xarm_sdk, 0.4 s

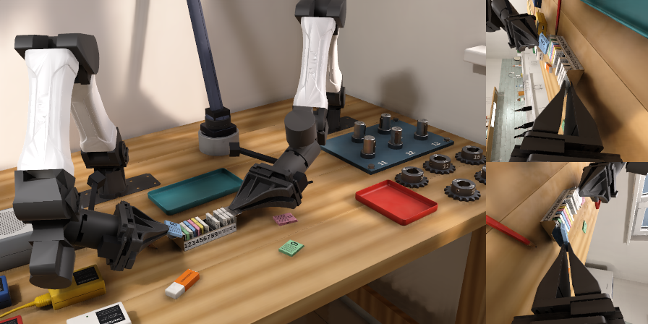R 329 -305 850, 23 87 -43, 16 40 90, 5. L 312 -148 831, 26 -88 -40, -9 39 -92, 6. Camera 1063 -596 1347, -76 48 -44, 54 84 -3
right.set_servo_cartesian([328.7, -304.8, 849.7, 115.6, -2.9, 163.9])
right.set_gripper_position(54)
left.set_servo_cartesian([311.8, -147.5, 831.5, -113.3, 1.3, -163.9])
left.set_gripper_position(70)

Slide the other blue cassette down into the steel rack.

right.set_servo_cartesian([329.4, -302.8, 861.3, 119.3, -2.7, 164.2])
right.set_gripper_position(0)
left.set_servo_cartesian([311.9, -147.2, 831.6, -113.4, 1.3, -163.8])
left.set_gripper_position(31)
